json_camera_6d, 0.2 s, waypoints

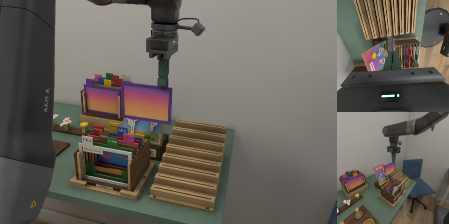R -13 -83 778, -4 92 40, -26 37 -89, 2. Camera 518, 4 -91 -40
{"arm": {"position": [-0.013, -0.083, 0.778], "rotation": [0.964, 0.136, -0.229, -0.264, 0.374, -0.889], "gripper": 0.002}}

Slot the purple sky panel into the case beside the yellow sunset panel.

{"arm": {"position": [-0.058, -0.072, 0.779], "rotation": [0.964, 0.142, -0.227, -0.264, 0.376, -0.888], "gripper": 0.000}}
